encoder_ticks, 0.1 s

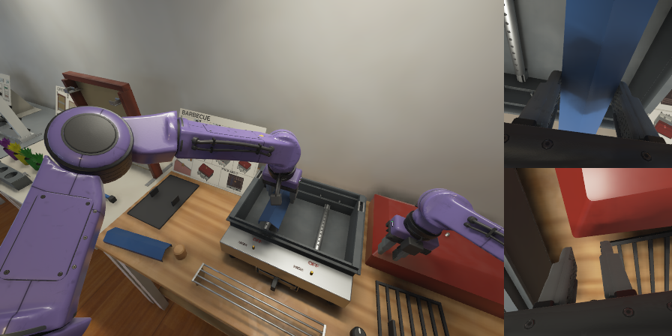R joints 85 65 88 102 -61 -94 -103, 506 -295 875, 3 12 -99, -22 -97 -12, 29. L joints 122 13 55 86 -47 -68 68, 573 23 964, 24 -7 -97, 22 98 -1, 58. Torso joints 718. Base. Camera 133 18 1443, 74 17 -65, 22 -98 0
3015,2790,3048,3212,1356,978,881,29,3431,2198,2671,3024,1509,1269,2817,58,718,0,0,2048

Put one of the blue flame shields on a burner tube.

3015,2791,3048,3212,1357,978,881,29,3400,2066,2699,2909,1543,1238,2851,48,718,0,0,2048
